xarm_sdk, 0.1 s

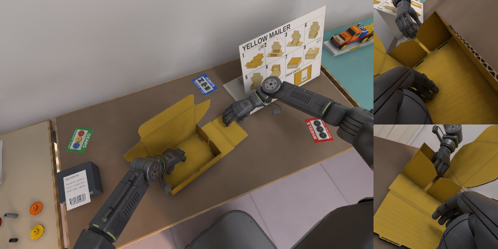R 478 -270 24, 7 30 -95, 21 93 31, 52, tips 13 7 105, 18 72 106, 3 72 105, -10 73 102, -23 73 92. L 467 24 14, -1 -1 -100, -20 98 0, 57, tips 12 -4 104, 18 -75 106, 3 -72 105, -11 -74 102, -23 -76 91. Base. Camera 245 107 793, 39 -25 -89, -58 -81 -3
right.set_servo_cartesian([477.6, -270.0, 24.3, 162.2, 0.0, 167.4])
right.set_gripper_position(547)
right.move_thumb(12.7, 7.3, 104.7)
right.move_index(17.8, 71.9, 105.6)
right.move_middle(3.5, 71.6, 105.2)
right.move_ring(-10.4, 72.8, 102.0)
right.move_little(-23.0, 72.9, 91.7)
left.set_servo_cartesian([467.2, 23.6, 14.5, -179.7, -0.6, -168.5])
left.set_gripper_position(600)
left.move_thumb(11.9, -4.4, 104.4)
left.move_index(17.9, -75.5, 105.7)
left.move_middle(3.3, -72.4, 104.6)
left.move_ring(-10.8, -74.0, 102.1)
left.move_little(-23.3, -76.0, 91.4)
base.move(0.0, 0.0, 0.0)

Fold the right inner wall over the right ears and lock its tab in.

right.set_servo_cartesian([478.8, -264.0, 21.5, 162.4, 0.0, 167.5])
right.set_gripper_position(526)
right.move_thumb(12.6, 6.3, 104.7)
right.move_index(17.8, 72.9, 105.6)
right.move_middle(3.4, 70.6, 105.1)
right.move_ring(-10.4, 71.8, 102.0)
right.move_little(-23.0, 72.8, 91.3)
left.set_servo_cartesian([465.7, 24.9, 4.7, -179.9, -0.9, -168.5])
left.set_gripper_position(594)
left.move_thumb(13.6, -5.2, 104.7)
left.move_index(18.4, -75.1, 105.4)
left.move_middle(3.5, -73.5, 105.6)
left.move_ring(-10.9, -74.1, 102.0)
left.move_little(-23.6, -75.9, 91.5)
base.move(0.0, -0.1, 0.0)
